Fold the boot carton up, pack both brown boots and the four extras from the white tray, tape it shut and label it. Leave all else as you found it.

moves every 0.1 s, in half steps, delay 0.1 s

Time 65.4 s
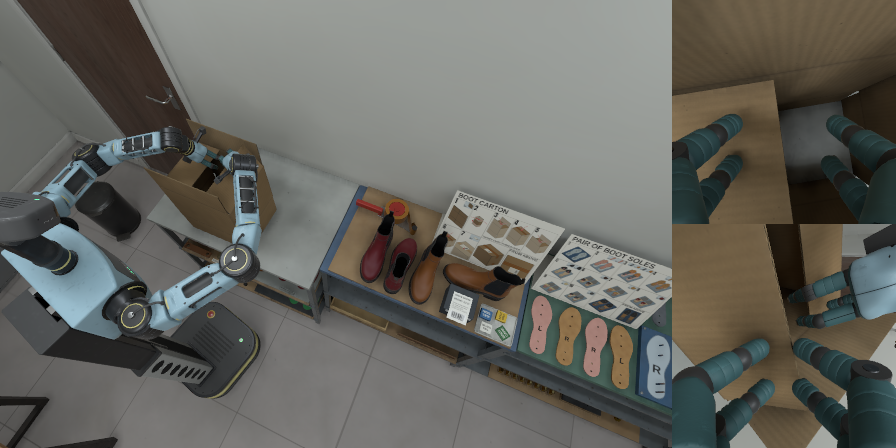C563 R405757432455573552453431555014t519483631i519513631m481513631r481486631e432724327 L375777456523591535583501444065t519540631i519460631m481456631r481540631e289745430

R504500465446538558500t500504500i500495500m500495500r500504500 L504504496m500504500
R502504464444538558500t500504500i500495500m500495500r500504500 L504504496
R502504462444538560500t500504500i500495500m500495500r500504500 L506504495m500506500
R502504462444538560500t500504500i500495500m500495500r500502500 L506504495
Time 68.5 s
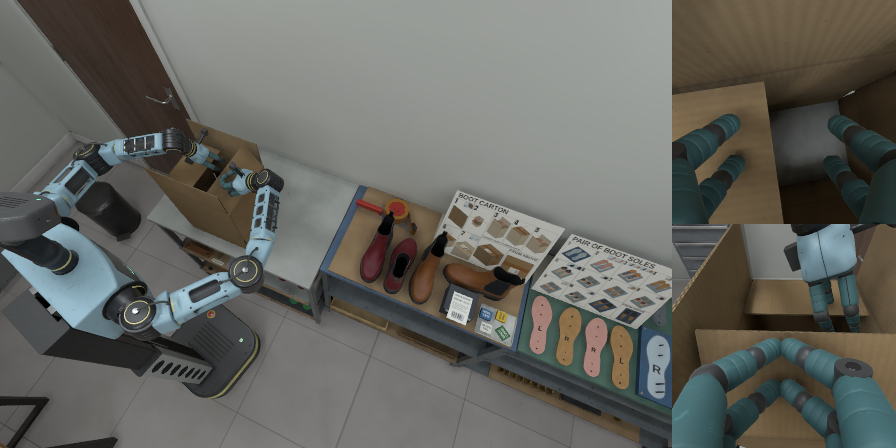C563 R400763419421550535540500592000t519492631i519505631m481503630r481490630e433737324 L377777455524591534582500443066t519541631i519459631m481460631r481541631e289744430

R456544517 L502500502493502489500m500499501
R461546514e488516517 L502498502491502487500t500505500i500495500m500496501r500505500
R467548514 L502498502491502487500m500496501
R473544511r500503499 L502498500493502487500t500505500i500495500m500493500r500505500
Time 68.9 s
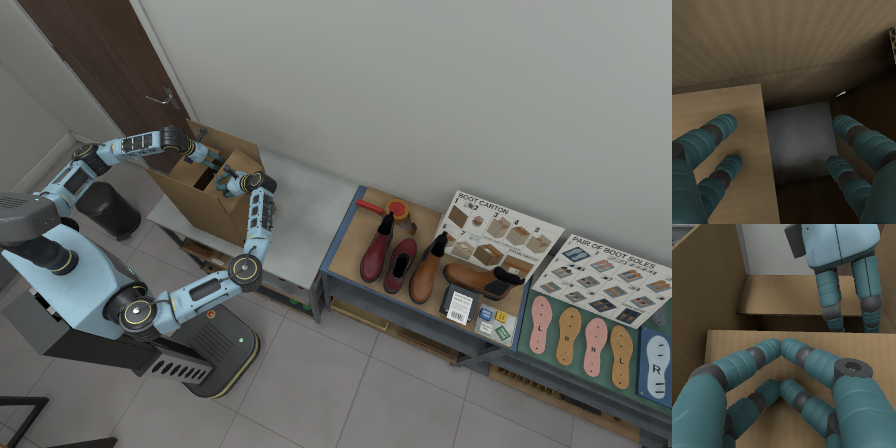C563 R393770422421550535541500591000t519492631i519504631m481503630r481490630e432740326 L378777455530591530582492443074t519545631i519455631m481455632r481545631e287745430

R479540508 L502500498493502489500m500494500r500504500
R485530506t500502499 L504500496t500505500i500495500m500492500r500506500
R490522503 L504502496497500494500i500496500m500493500r500504500
L504502496t500505500i500494500m500491499r500506500
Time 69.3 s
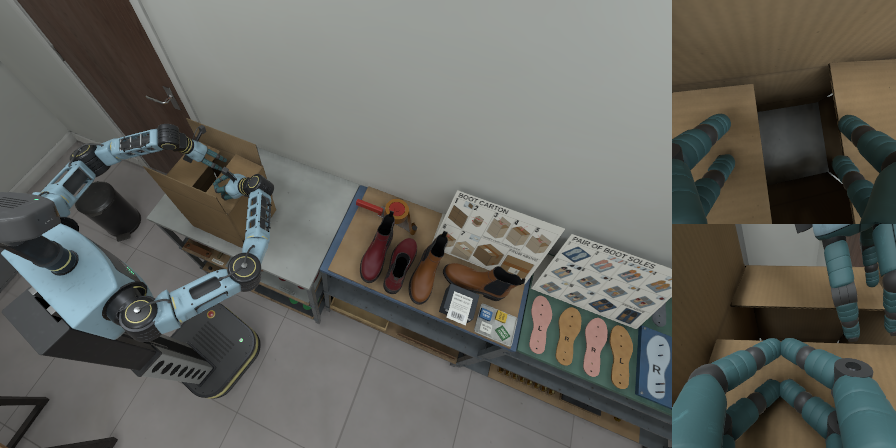C563 R391775423421550535541500591000t519491631i519504631m481503630r481490630e430742327 L379776454534590528581487442084t519550631i519450631m481449632r481550631e286746430

R496508500 L504504496500500498500m500491499r500504500
Rm500497499 L504504496500500502500t500505500i500494500m500489499r500506500
Ri500497498 L504504496502500504500m500490499r500504500
Rm500498499 L504506496505500506500t500505500i500495500m500488498r500505500
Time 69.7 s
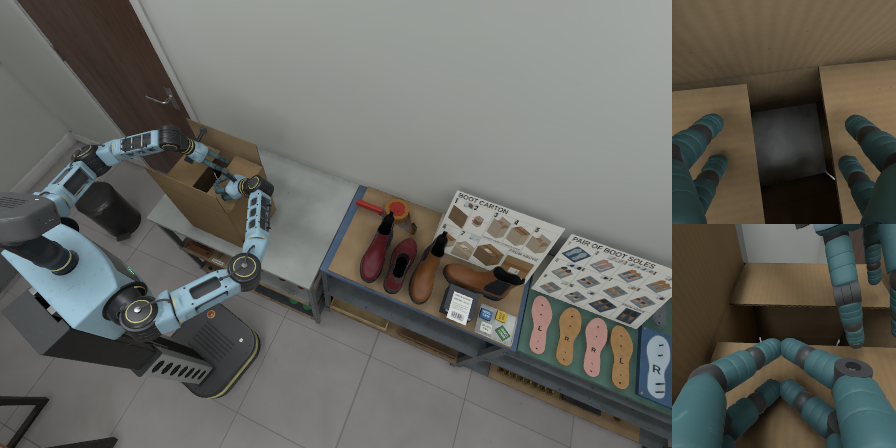C563 R391776423421550535541500591000t519491631i519504631m481503630r481490630e430743327 L380776454533590528581488442095t518556631i519444631m481442631r481556631e287746430

L504508496507500507500i500496500m500491498
R498498498 L506508495507500509500t500505500i500495500m500491498r500505500
R502490498 L506508495507500509500i500496500r500504500
R509474493 L504506496507500507500
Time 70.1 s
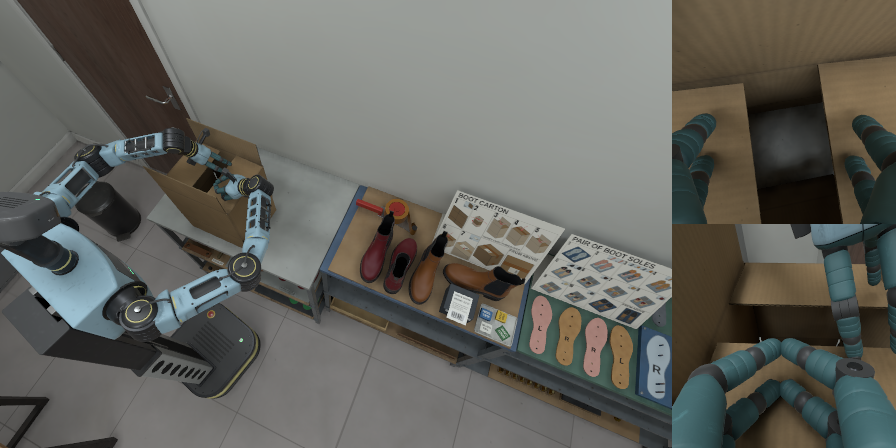C563 R391776423421550535541500591000t519492630i519505630m481503630r481490630e430743327 L381778453528591532581495442106t518561631i519439631m481432629r481561631e291745430

R517452488 L501506494505500506500m500499500
R524426481500504500500r500503499 L502506496505500506500m500502501
R531404474500506500500e521456472 Lm500503501
R531390467500512500500e528450459 Lm500505501
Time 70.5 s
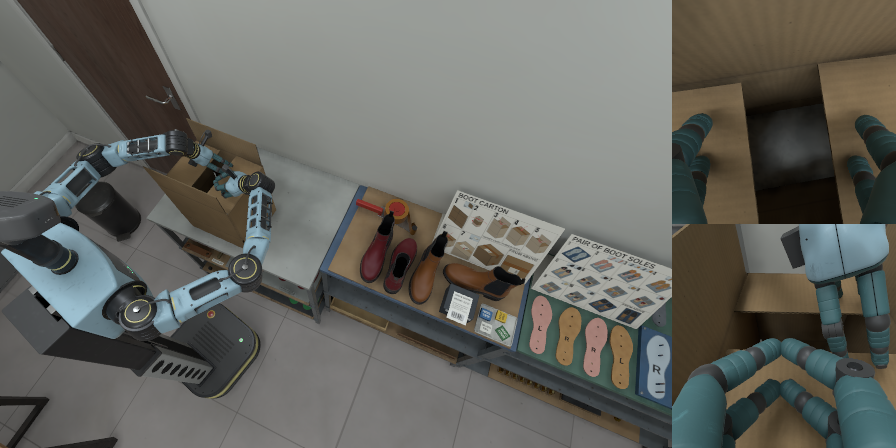C563 R394765421422550537542500591000t519492630i519505630m481504630r481490630e433738324 L381778453525591534582499442108t518562631i519438631m481431629r481562631e292745429

R526384461500514500500e528444447 L500504498500500500500m500506502r500501500
R511394453500518500500 Lm500507502
R494410442500522500500m500497499 Lm500508502
R477436432500522500500 L502502496m500509503
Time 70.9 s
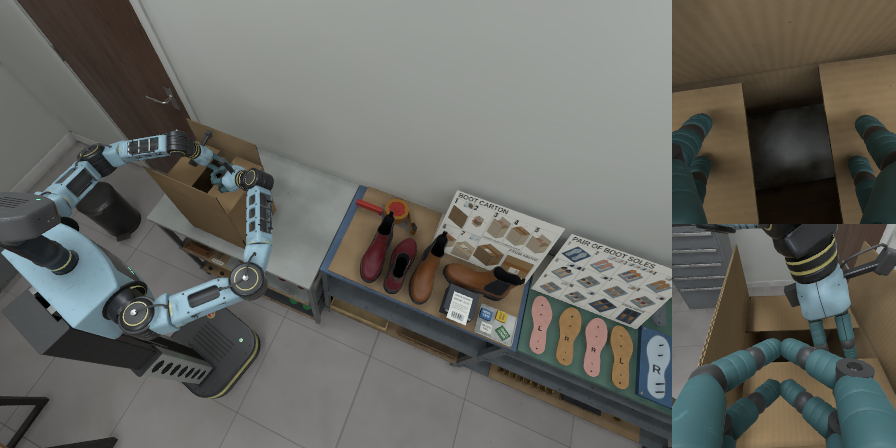C563 R397747414426551545552500585000t519492630i519505630m481504630r481490630e438729313 L381778453525591534582499442108t518562631i519438631m481432629r481563631e293745429

R464460427500522502500 L502502496m500509503
R461480436500518502500 Lm500510503
R464492450500512502500 Lm500510503
R474498467500508502500 Lm500510503
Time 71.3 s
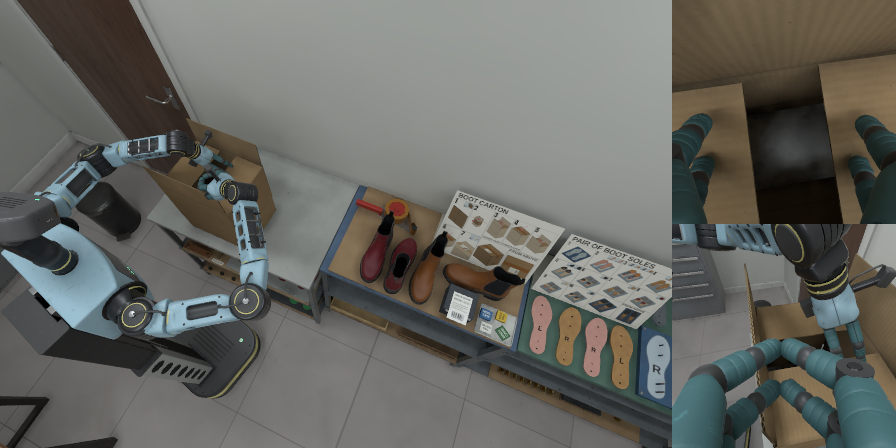C563 R391741403432550554562499579000t519492630i519505630m481504630r481490630e441727299 L381778453525591534582500442108t518562631i519438631m481435630r481562631e293745429

Lm500510503
hold
hold
Lr500499499
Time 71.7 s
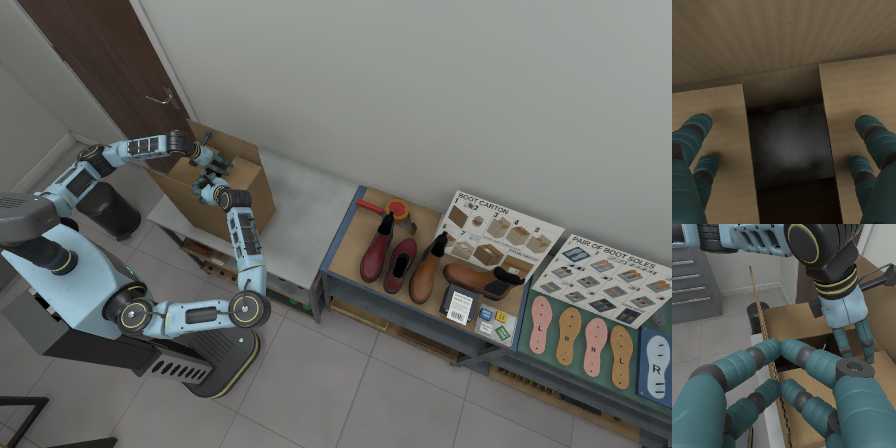C563 R390741401433550555563500577000t519492630i519505630m481504630r481490630e441727297 L381778453525591534582500442108t518562631i519438631m481438631r481563631e293745429

R500500498 Lr500499500
R500502498
R498504498
R496510498
R494516497 Lm500506502
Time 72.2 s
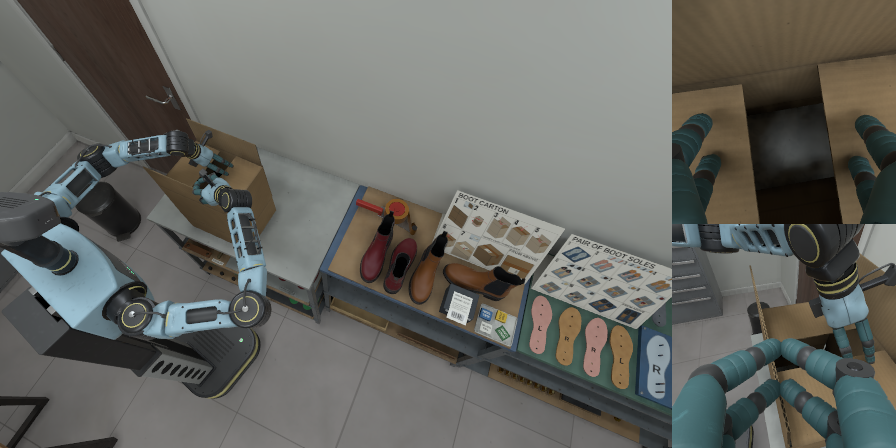C563 R390742401433550555563500577000t519492630i519505630m481504630r481490630e441727297 L381778453525591534582500442108t518562631i519438631m481439631r481562631e293745429

R496520498498500498500 Lm500505502
R498522502498502498500r500504499
R501518510
R506514519m500496499e498498518 Lm500504501
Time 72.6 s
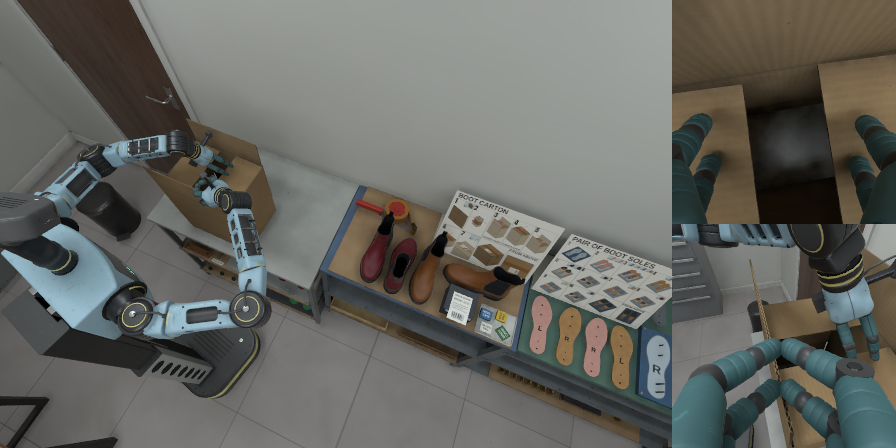C563 R389745401433551555564500577000t519492630i519505630m481504630r481490630e441728297 L381778453525591534582500442108t518562631i519438631m481439632r481562631e293745429

R512512533
R519514544
R524520556 Lm500503501
R527530563
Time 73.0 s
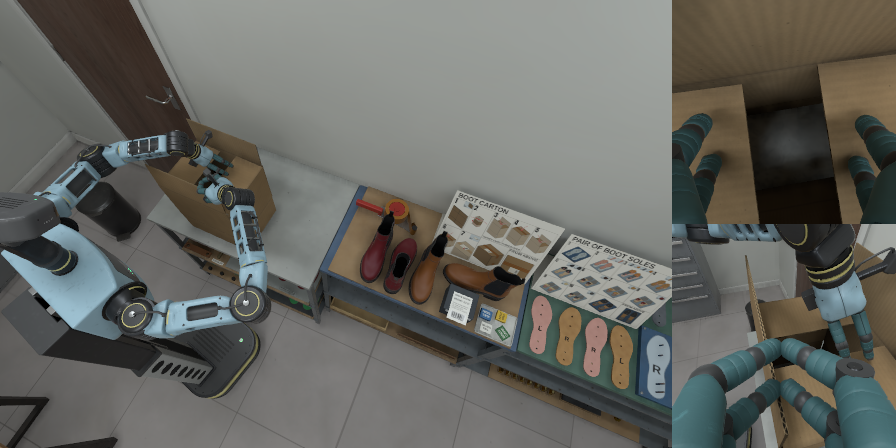C563 R392747407433550555564501577000t519492630i519505630m481503631r481491630e441728303 L381778453525591534582500442108t518562631i519438631m481440632r481562631e293745429

R529542567 Lm500502500
R529552565m500497498r500503499
R527560559m500497498 Lm500501500
R524566552r500501499 Lr500499501
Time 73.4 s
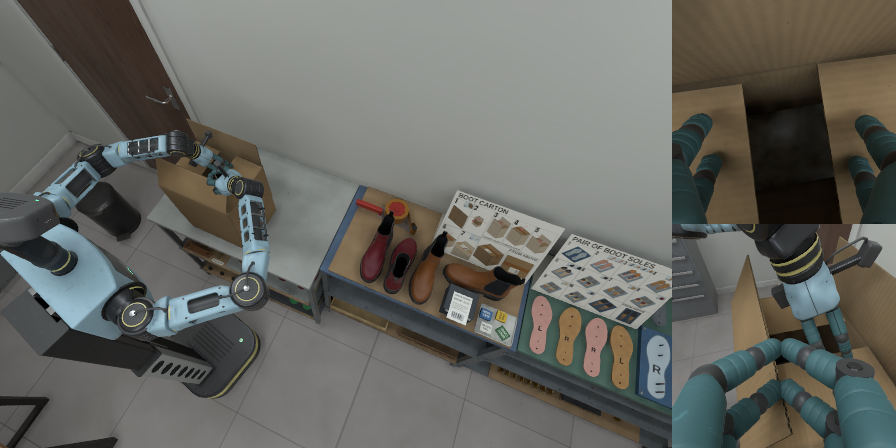C563 R397753418433550554563501577000t519492630i519505630m481503631r481492630e438732313 L381778453525591534582499442108t518562631i519438631m481440631r481562631e293745429

R521572544r500500499e482528540
R516576536m500496498 Lm500501500
R511574529 Lm500500501
R508570519r500501500 Lm500499500
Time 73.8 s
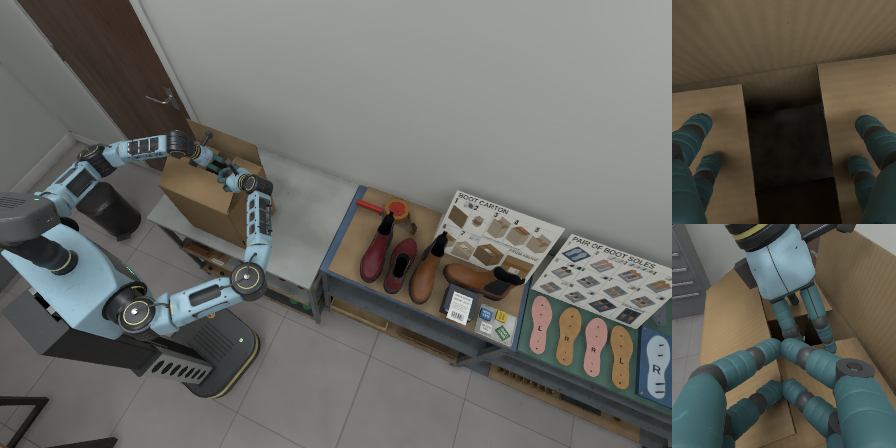C563 R400764426433550555564501577000t519492630i519505630m481505631r481492629e435737320 L381778453525591534582499442108t518562631i519438631m481440631r481562631e293745429

R505550510
R500522502
R495482492
R490444481m500496498 Lm500499500
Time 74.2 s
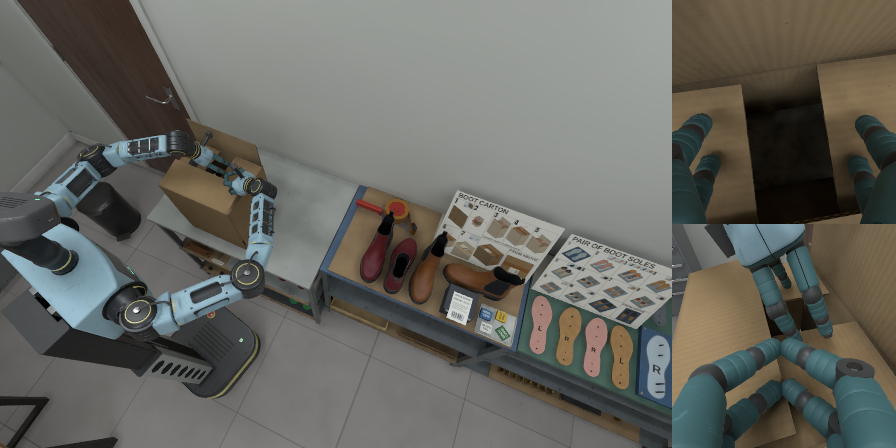C563 R401772428433550555564500577000t519492630i519505630m481505631r481492629e434740321 L381778453525591534582499442108t518562631i519438631m481439631r481562632e293745429

R485416469e517456470
R479398456 Lr500500499
R469402441500500500500m500495498
R458420424500504500500 Lm500499499
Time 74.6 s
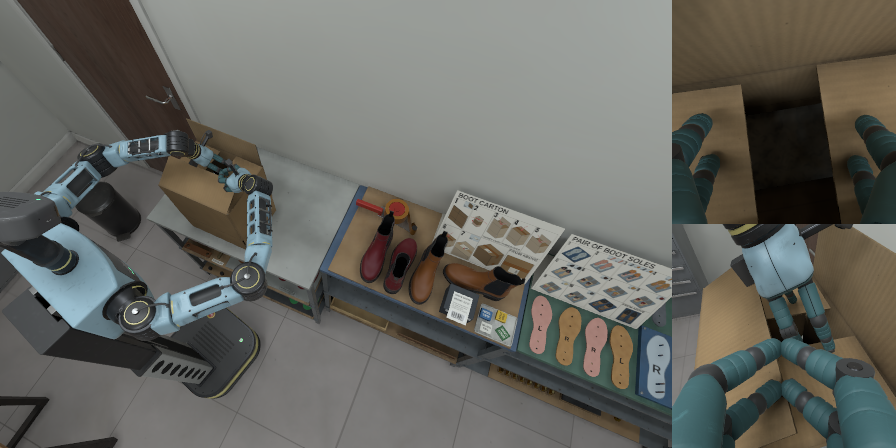C563 R399758423434551555564500577000t519492630i519505630m481503630r481491629e438732314 L381778453525591534582499442108t518562631i519438631m481438631r481562631e293745429

R444452413500508500500m500499499r500501500
R432488411500512500500e517482418
R426524430500518502500m500500499r500501499e511486434
R429554459500522502500m500499499r500501499e504488465 Lm500499500r500500501
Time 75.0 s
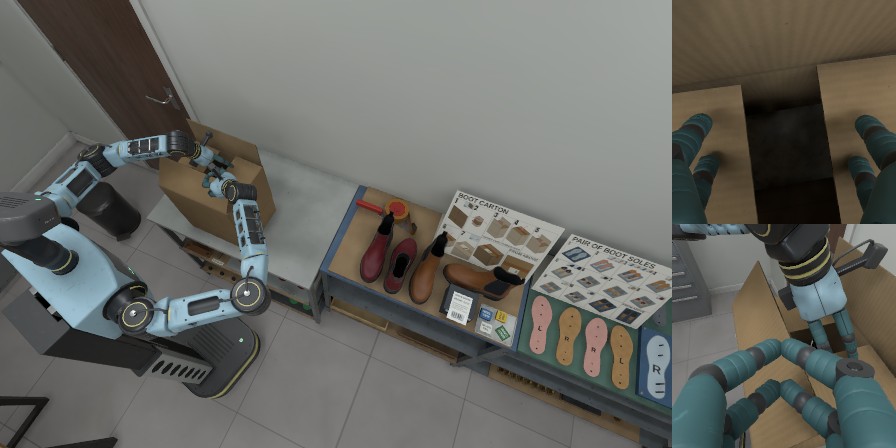C563 R390751409438551559569500573000t519492630i519505630m481504630r481490630e441728301 L381778453525591534582499442108t518562631i519438631m481438631r481562631e293745429

R441568492500522502500
R458574525500520500500t500501501i500501501m500503502r500499502
R476568541500514500500
R493558545500510500500t500502500m500502501
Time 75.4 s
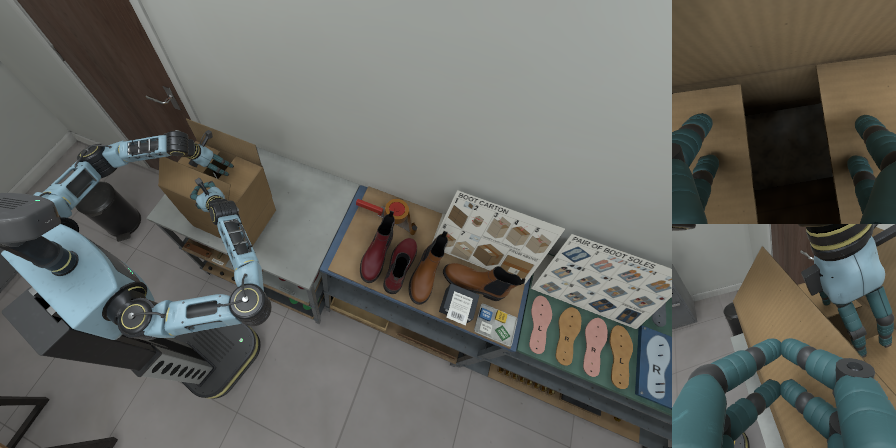C563 R381762409446550567578500563000t519492631i519506631m481505630r481489630e441727303 L381778453525591534582499442108t518562631i519438631m481437631r481562631e293745429

R504548538t500503500r500502500 L498502500
R509542527r500504499 L498500498
R508540519m500501501r500504500 L496490498t500497501i500504501m500505501r500496501
R505538513i500498499r500504500 L494474501t500489503i500517504m500518504r500483504
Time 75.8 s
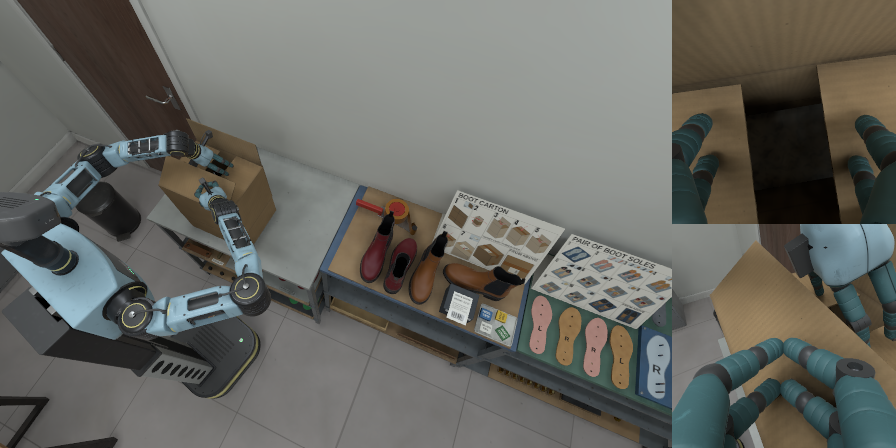C563 R382770415447550569579500561000t519493632i519507632m481504630r481490631e440730308 L381778453525591534582499442108t518562631i519438631m481437631r481562631e293745429

R503532508t500501499i500498499m500503501r500503500 L489452507t500479503i500532503m500533503r500468503
R500526504t500504498i500493497m500499499r500505497 L484430516500502500500t500473502i500541500m500541500r500459500
R500520502m500498499 L475410525502508498500t500479499i500533497m500533497r500467497e487460509
Rt500504498 L467396530502516498500t500516496i500477496m500477496r500522496e477454511
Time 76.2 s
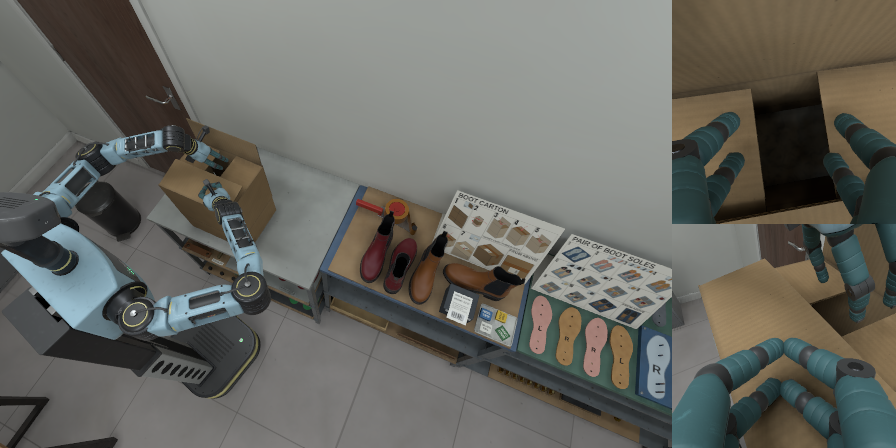C563 R382775417448550569580500561000t519494631i519506632m481504629r481491632e439733309 L379770454525591534581499442051t518538634i519471634m481471634r481529635e292741430

L465394534506528497500t500523497e473450511
L469400533510544497500t500521498m500467498
L477418531516560496500
L485438530519574494500i500495499
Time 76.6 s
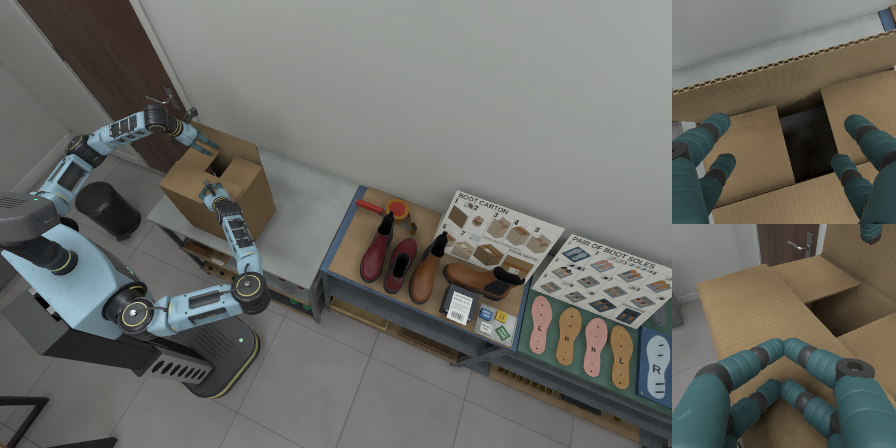C563 R382775417448550569580500561000t519494631i519506632m481504629r481491631e439733309 L374752460533589532569500427096t518557631i519445632m481445632r481554632e286734432

Ri500495497 L491458529521584492500
L495474529521590492500
Rt500503499 L495488529523594491500r500501500
L497498528523594491500
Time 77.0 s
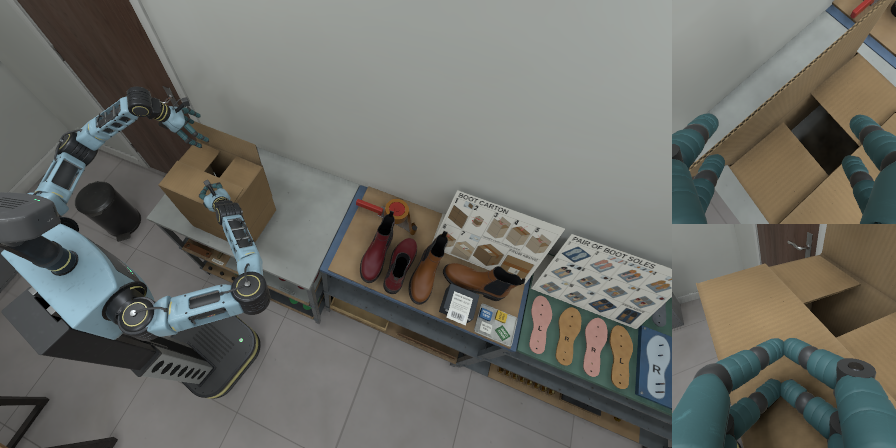C563 R382775417448550569580500560000t519494631i519507631m481504629r481491631e439733309 L373744465550584521526509404100t518558631i519442631m481442631r481557631e280734432

Ri500495498 L499506526523590491500
L501508524521580492500
Rt500502499 L500512518517566494500
L500510514512548497500
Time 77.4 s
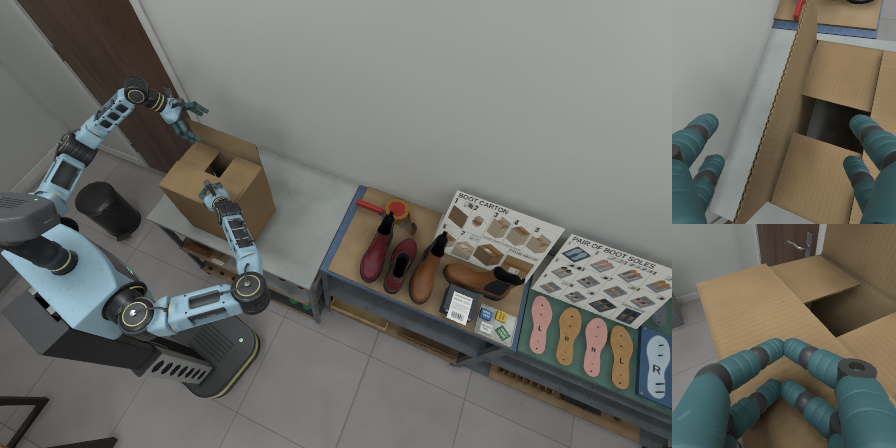C563 R382775417448550569580500560000t519494631i519507631m481504629r481491631e439733309 L373745469561579502476521405100t518558631i519442631m481442631r481558631e281736432

Rm500499500 L501506508508530497500
hold
L500500498502506500500
hold
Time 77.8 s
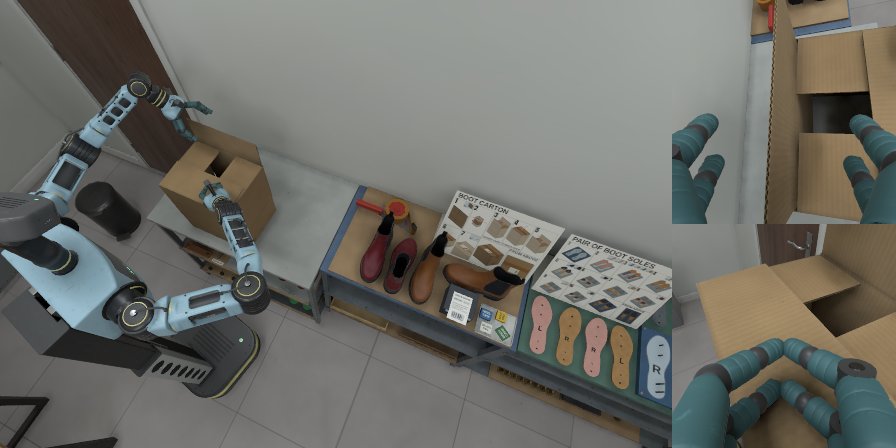C563 R382775417448550569580500560000t519494631i519506631m481504630r481491631e439733309 L373746471562578495460526412100t518558631i519442631m481442631r481558631e283736432

Ri500496498
L500500498
L500506498
L500516498
L497530494
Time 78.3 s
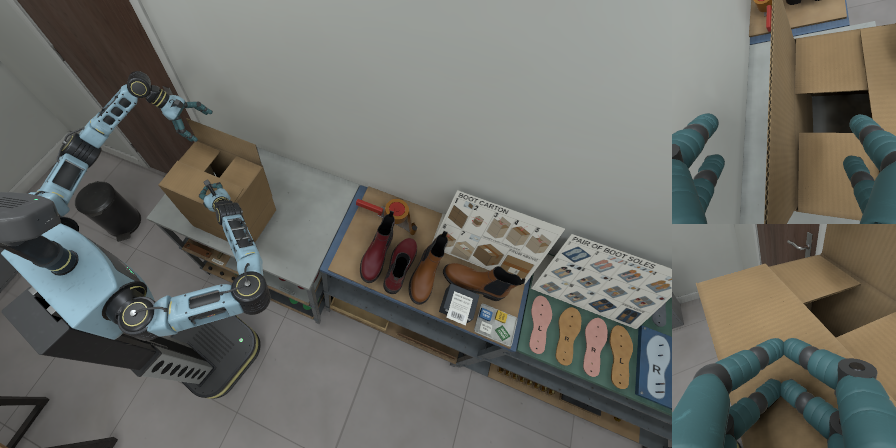C563 R382775417448550569580500560000t519494631i519507631m481504630r481491631e439733309 L373747471561579494459526412100t518558631i519442631m481442631r481558631e283736432

L495544490500498500500e478518498
L490552483500498502500
L487550473
L482540462498500502500
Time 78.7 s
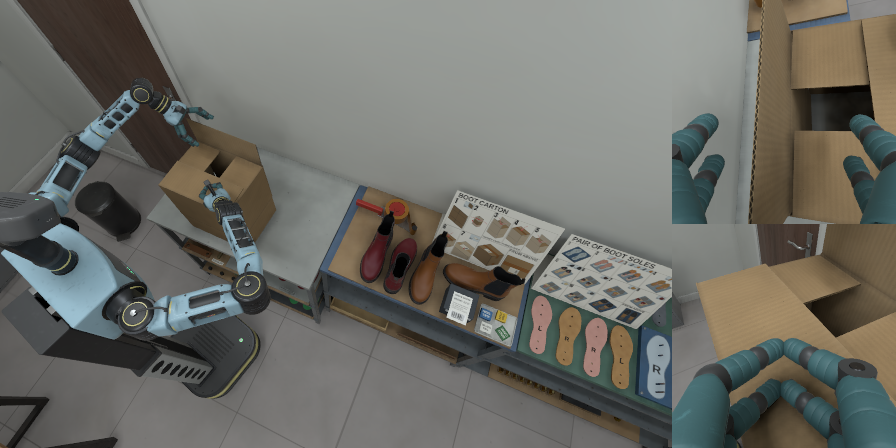C563 R382775417448550569580500561000t519494631i519507631m481504630r481491631e439733309 L372754469561579495460526412100t518558631i519442631m481442631r481558631e278740432

Rr500504498 L478524450496500502500
L474512443494500503500
L473508439490500505500
Rt500501499 L473510441489500505500
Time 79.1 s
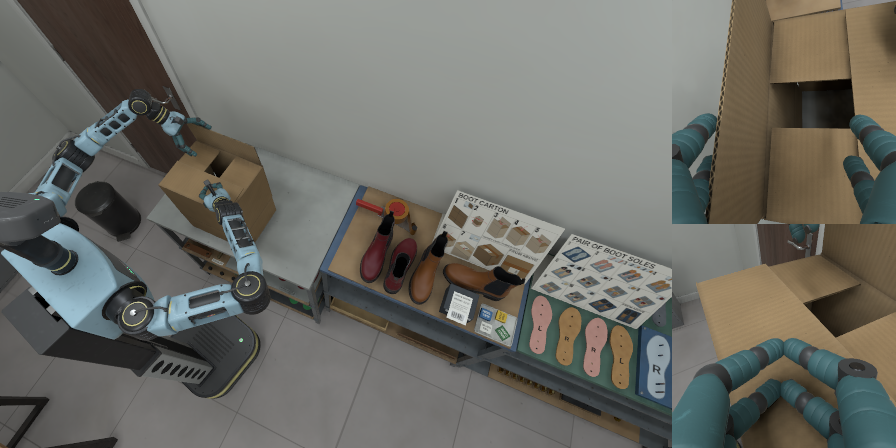C563 R382775417448550569580500561000t519494631i519507631m481504630r481491630e439733309 L369758462560580494460524412100t518558631i519442631m481440631r481558631e273742431

L476514444487500505500m500503501
L476520448487500505500m500505501
Rt500502499 L478526450487502505500m500506502
L479532454487502505500m500509502
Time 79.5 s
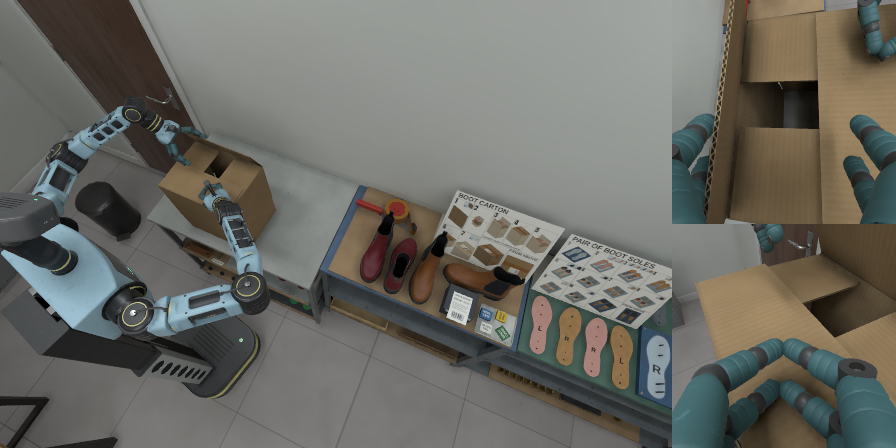C563 R382775417447550569580500561000t519493631i519506631m481503629r481490630e439733309 L364761452558581489459517410101t518558631i519441631m481436629r481558631e266744430

L481536458485500508500m500511503
L484542462485500508500m500514504
L486546467485500508500m500514504
L489548473485500506500m500515504
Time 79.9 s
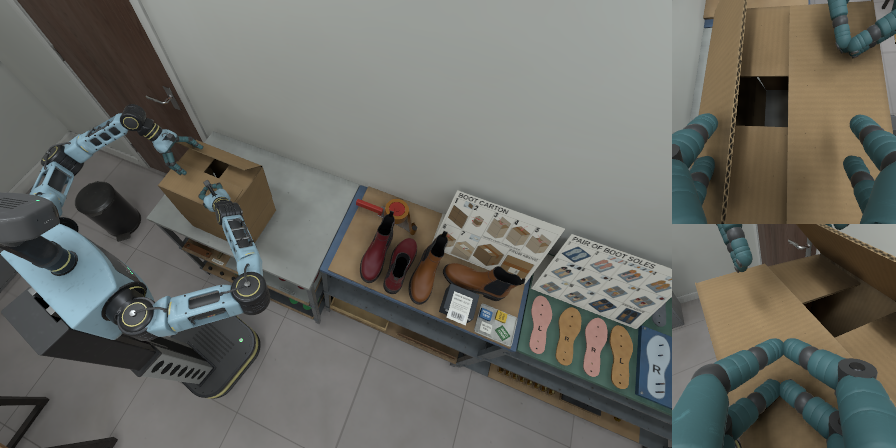C563 R382775417448550569580500561000t519493631i519506631m481503629r481490630e439733309 L361766445555582483459509409100t518558631i519442631m481436629r481558631e262746428

Rr500505499 L492546479487500505500m500515503
L494538483489500505500m500515503
L497530486m500515503
L497520490492500503500m500515503
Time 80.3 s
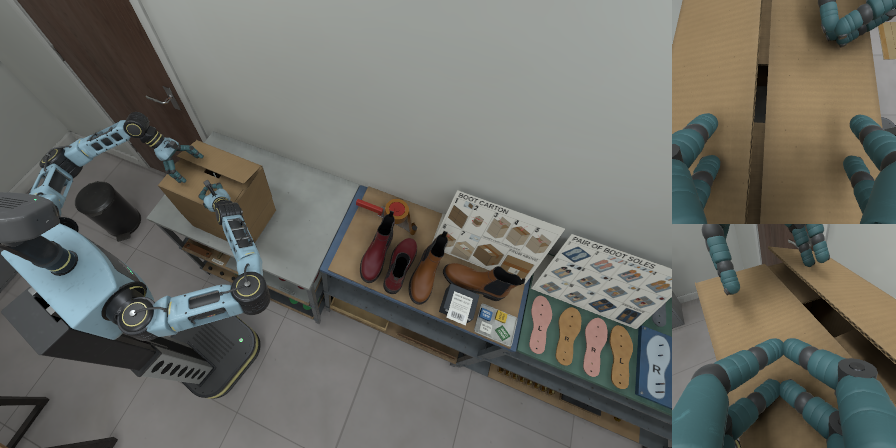C563 R382775417447550569580500561000t519493631i519506631m481503630r481490631e439733309 L359773441553582479459503409100t518558631i519442631m481440630r481558631e261748427

hold
Rm500499499r500506498
hold
Rm500498499 Lm500508502
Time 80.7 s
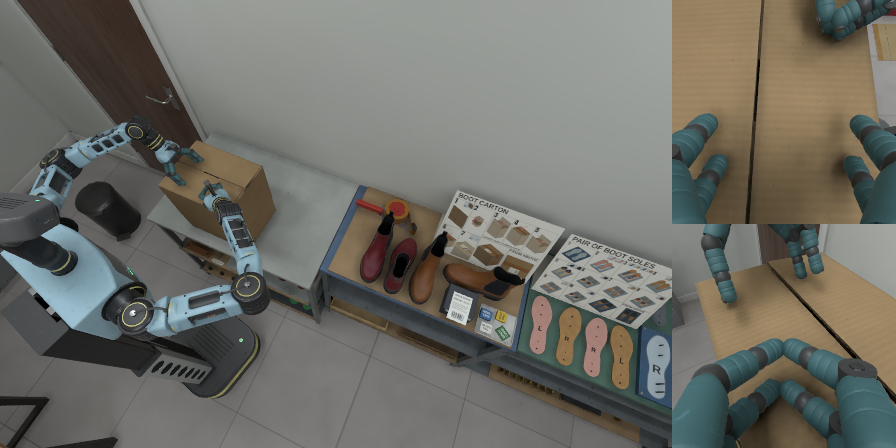C563 R382775417447550569580500561000t519493631i519506631m481504630r481490631e439733309 L359775440553582477459501409100t518558631i519442631m481446632r481558631e260749427

Lm500507502
R500500498t500499499i500499499m500501500r500503499 L502496502t500505500i500495500m500500502r500505500
R495492494t500489501i500511501m500511502r500494501 L503486506498502500500m500498502
R493476487t500477501i500523501m500523502r500483501 L505468513m500496501
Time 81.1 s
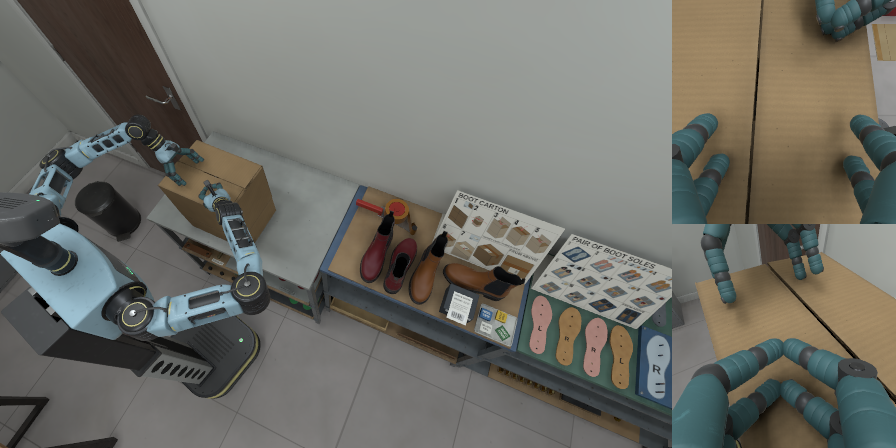C563 R382775417448550569580500561000t519492630i519507631m481504629r481491630e439733309 L359775441552582477459501409105t518561631i519440631m481446633r481560631e261748427

R487458477t500476501i500525501m500525502r500479501e503462488 L509448525498502500500m500494500e519494506
R496444466496500496500t500484500m500524501r500484500e505454475 L512432533498502500500m500494499e538472516
R512436459491500495500t500494499i500509499m500520499 L514424539m500494498
R537436454487500491500i500503499m500515499 L516426536m500495498
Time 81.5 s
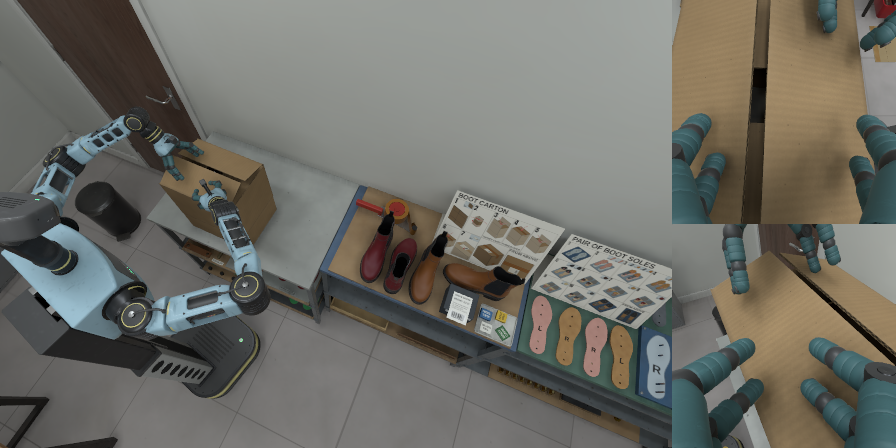C563 R381768413448552568580500560046t519468631i519530632m481528631r481472632e440726305 L360766445552582475457500409110t518563631i519437631m481440633r481563631e266745430

R565442455482500486500t500501500m500510499 L513434527m500496498
R590450454478500484500m500499500 L512442517m500498499
R607458452476500482500i500499500m500494501 L509446507500498500500m500500499
R615468447472502483500m500493501e500480462 L512450499500494502500
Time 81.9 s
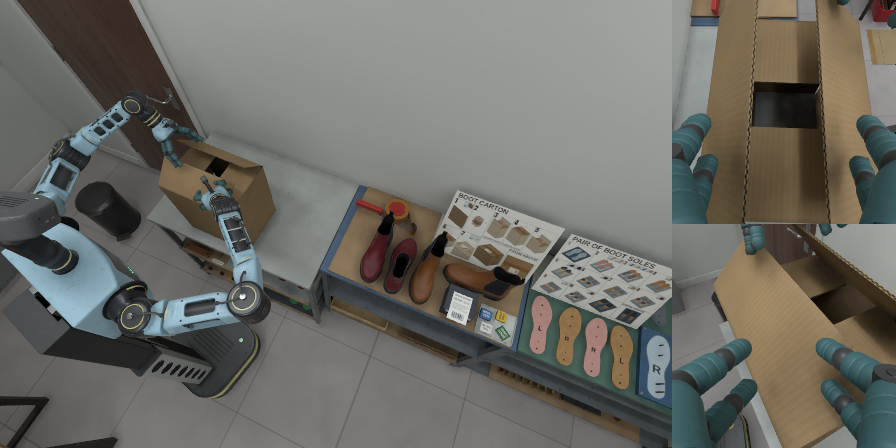C563 R392760406453562563580500560047t519468631i519532631m481537630r481470631e441722297 L362755450552582475457499410110t518563631i519437631m481436631r481563631e272740431

R620480441472504485500t500501500e499482458 L515450492502490502500
R623496432471508489500i500499500m500497500e499490456 L521448486502486500500
R625512424471512491500e499500454 L526448477502482500500
R626522420471514491500e498500460 L529446471502478500500
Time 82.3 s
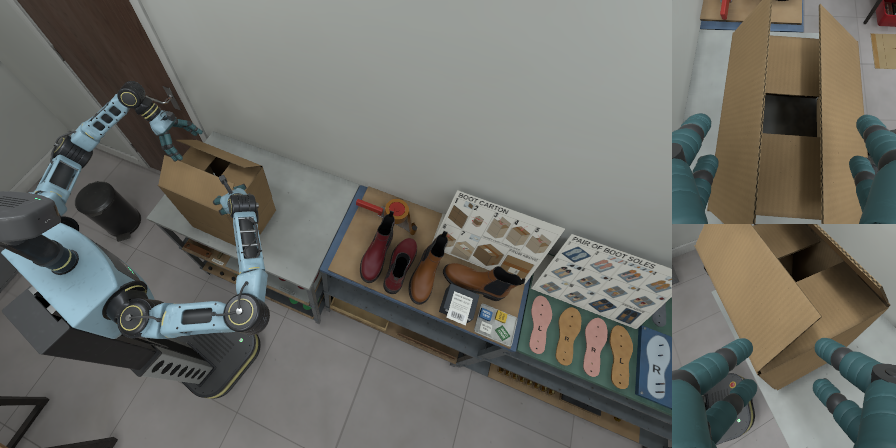C563 R413757396460575553582503557046t519469631i519531631m481531631r481470631e441720289 L365746449553582478463499407110t518563631i519437631m481437631r481563631e275736432

R628528416471514491500 L531444468502476500500
R628532416471516491500 L533444468502476500500
R626536416469516491500 L533442468502476498500
R622542416469518489500 L533442466500476498500
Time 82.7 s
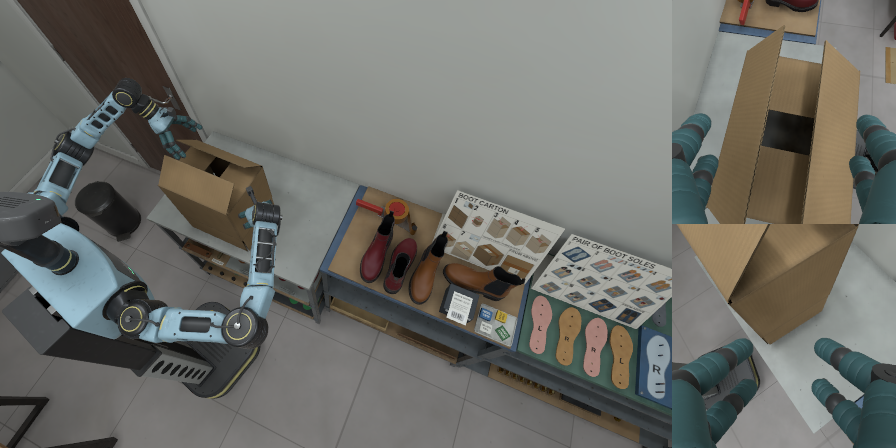C563 R435763382468584543587508548045t519469631i519531631m481531631r481470631e440721282 L371737444555583487476500403110t518563631i519437631m481437631r481563631e280732433

R620544417469518489500 L533440466500474496500
R618548417470518487500e499502494 L533440466500474496500
R618552417470520487500e500500500 L533438466502474496500
R616556417470520485500 L535438466502474496500
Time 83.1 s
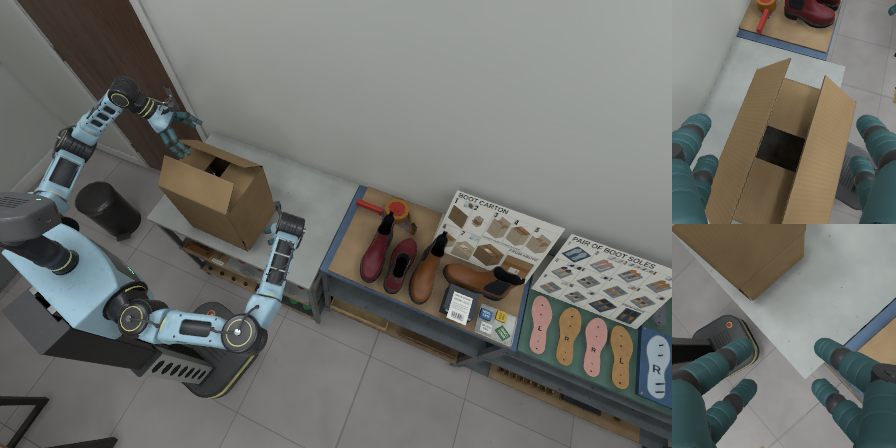C563 R457771368477592531592510537045t519469631i519531631m481531631r481470631e440722279 L377726439557582495491501400110t518563631i519437631m481437631r481563631e286727432

R614560417470522485500 L535436466499472494500
R610566420470522485500 L536434464499472492500
R608570420470522483500 L536434464499472492500
R600570425470522483500 L534436464501474492500
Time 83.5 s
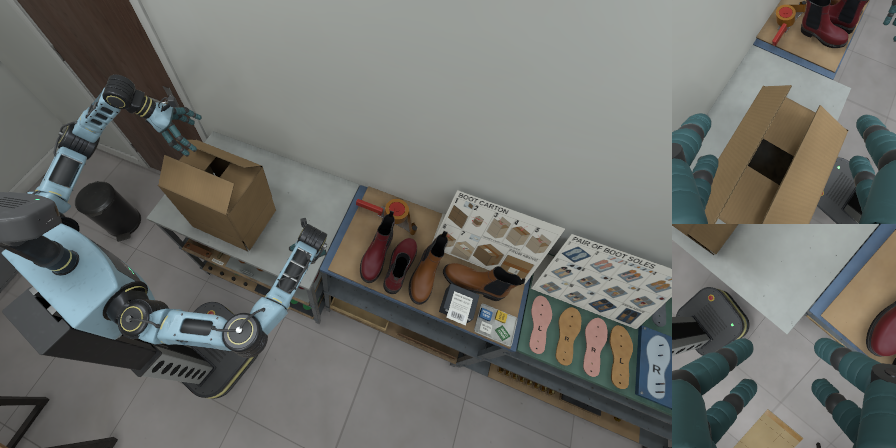C563 R477782354488598517597508523045t519469631i519531631m481531631r481470631e441724281 L384715434560580505508500400110t518563631i519437631m481437631r481563631e293719430

R587566432474520483500e506510536 L531442468501474492500
R568556444478518484500 L523452473499480494500e528460483
R550540460485512488500 L516464480499486494500
R529524475491508491500 L507476487500490496500
